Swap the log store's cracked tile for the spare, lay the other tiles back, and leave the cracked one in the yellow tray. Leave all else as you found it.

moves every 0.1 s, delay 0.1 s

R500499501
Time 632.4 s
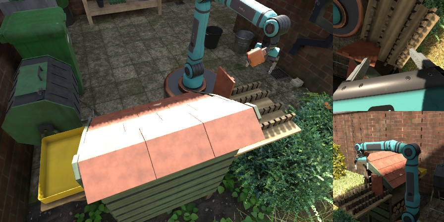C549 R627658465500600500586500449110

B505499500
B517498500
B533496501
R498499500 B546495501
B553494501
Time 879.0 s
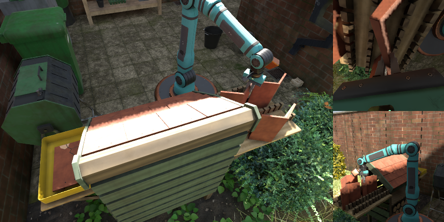C549 R625696463509599511424499564011

R476475474513501488500
R477472475512501489500
R482463482508500492500
R487451488505499497500
R493445493502499500500
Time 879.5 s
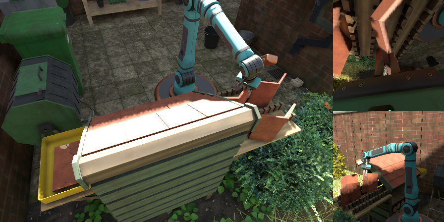C549 R616683452529590532424501565011

R493442497501501501500
R488441511505506504500
R480441525509513508500
R474444527509518507500
R467446520506522505500
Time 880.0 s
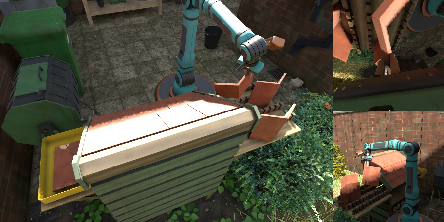C549 R610657456530588537432492573011

R460448504503522505500
R456449489500522505500
R455451477496520504500
R454453471494520504500
R452456468493519505500
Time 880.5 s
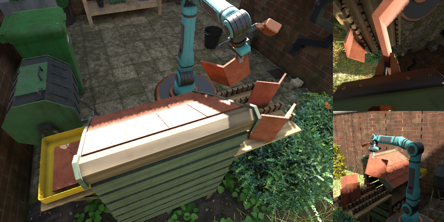C549 R591635452537589526462489592011

R451458466494518504500
R450460465493518504500
R448461464492518504500
R447463465491518504500
R446465464491518504500
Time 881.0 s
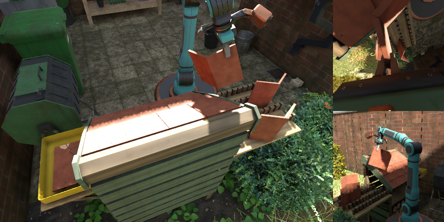C549 R567617435535594503491500600011

R445467463491519505500
R444469461490519506500
R444472460490519506500
R444475458489520506500
R445478455489520507500
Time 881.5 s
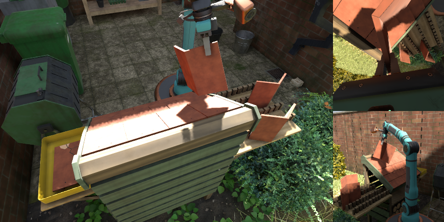C549 R541604415525594477521518596011

R446481452489520507500
R448484450490520507500
R449486448490519507500
R451487447490518508500
R452488446491518508500
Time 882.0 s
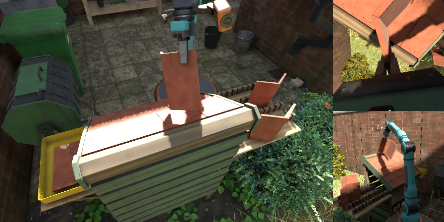C549 R517598391504590456546537581011

R453490445491518508500
R454491445492517509500
R455491445492516509500
R455491446492517510500
R453493446492517510500
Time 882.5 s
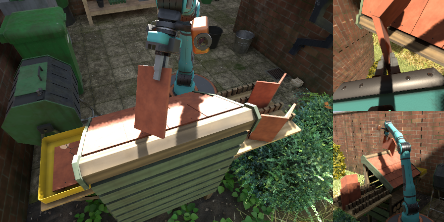C549 R494596364479583447560553560011

R452494447492518511500
R451497449493519511500
R452501452493519511500
R460505462493516510500
R471507473494512509500
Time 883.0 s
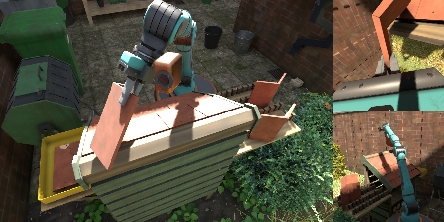C549 R472597339452572450566567534011

R484507485495507506500
R492508492
R497504497496500502500
hold
hold
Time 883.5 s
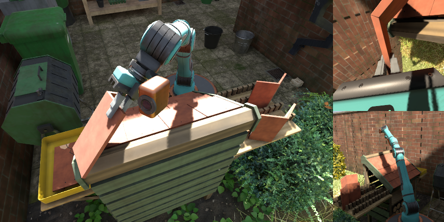C549 R465602333442567454564573526011

hold
R500497500
R503500498498500502505
R507506496501501505500
R511511494503502509500
R513512493505503510500
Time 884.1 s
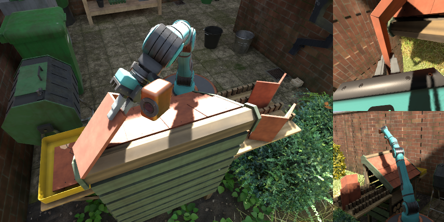C549 R466603332440566455562574525011

R514514492505502512500
R515518490506500515500
R516522488506499518500
R516527487506498519500
R516529487506498520500
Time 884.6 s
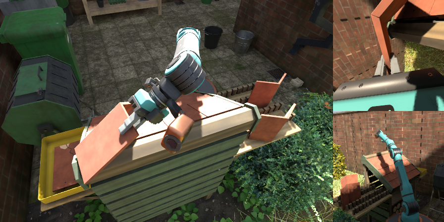C549 R473613327426556463547582532011

R516531489506498519500
R517532492509499514500
R519534494512501507500
R520537497514505502500
R520541499516508499505
